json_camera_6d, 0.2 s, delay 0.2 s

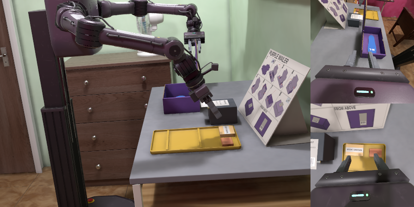R 221 29 1427, 57 78 26, 5 28 -96, 70. L 209 -278 2048, -2 80 -60, -100 4 9, 36. Base. Camera 567, -9 -95 -29
{"right": {"position": [0.221, 0.029, 1.427], "rotation": [0.822, -0.557, -0.117, 0.051, 0.277, -0.960], "gripper": 0.070}, "left": {"position": [0.209, -0.278, 2.048], "rotation": [-0.092, -0.600, -0.795, -0.996, 0.038, 0.086], "gripper": 0.036}, "base": [0.000, 0.000, 0.000]}

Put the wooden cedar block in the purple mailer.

{"right": {"position": [0.247, 0.075, 1.379], "rotation": [0.813, -0.554, -0.182, -0.015, 0.293, -0.956], "gripper": 0.067}, "left": {"position": [0.209, -0.277, 2.048], "rotation": [-0.092, -0.600, -0.795, -0.996, 0.039, 0.086], "gripper": 0.036}, "base": [0.000, 0.000, 0.000]}
